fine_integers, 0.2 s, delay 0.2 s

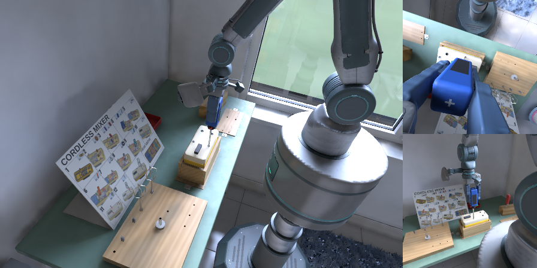R 409 -3 1067, 0 -1 -100, 12 99 -1, 41. Base. Camera 351 767 1661, 8 -75 -66, -97 -20 10
40897,-264,106734,-1894,-31342,189,4092,0,0,0

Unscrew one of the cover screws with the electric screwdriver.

41634,-453,107991,-1878,-31343,76,3128,4,-5,1
